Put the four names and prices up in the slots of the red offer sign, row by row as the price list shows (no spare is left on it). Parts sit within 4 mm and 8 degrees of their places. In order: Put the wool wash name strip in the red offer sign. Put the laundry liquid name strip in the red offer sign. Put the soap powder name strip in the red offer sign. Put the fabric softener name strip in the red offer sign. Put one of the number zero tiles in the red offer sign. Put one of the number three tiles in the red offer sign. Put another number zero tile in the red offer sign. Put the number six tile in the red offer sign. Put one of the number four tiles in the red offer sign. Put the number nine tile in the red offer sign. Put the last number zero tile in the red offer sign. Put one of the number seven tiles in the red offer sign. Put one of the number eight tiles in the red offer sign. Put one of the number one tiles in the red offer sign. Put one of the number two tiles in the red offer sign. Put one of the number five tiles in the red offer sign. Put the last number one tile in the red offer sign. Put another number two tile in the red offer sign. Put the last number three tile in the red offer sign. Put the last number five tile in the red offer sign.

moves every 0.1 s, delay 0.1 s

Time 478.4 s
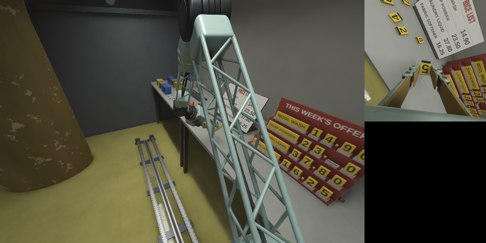C530 R560636458571563532570433476038e514484372 E477532

R547484451476480488500
R548484453477480488500
R549484453477480489500
R550485454477481489500
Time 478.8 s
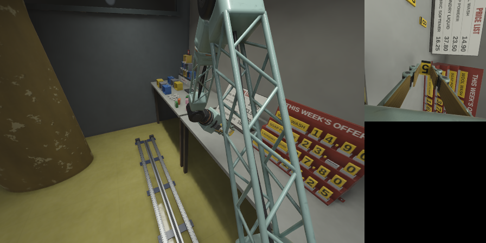C530 R579629438570561536558421522038e525472360 E477532

R552486456478482490500
R552487457479483490500
R553487458479483490500
R554487459479483490500
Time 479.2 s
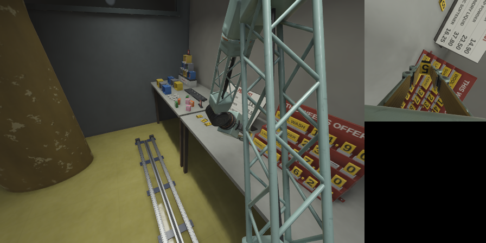C530 R600623420569563537536427559038e540461347 E477532

R555487460480484491500
R553488461482485492500
R551488464483486492500
R551489467484487492500
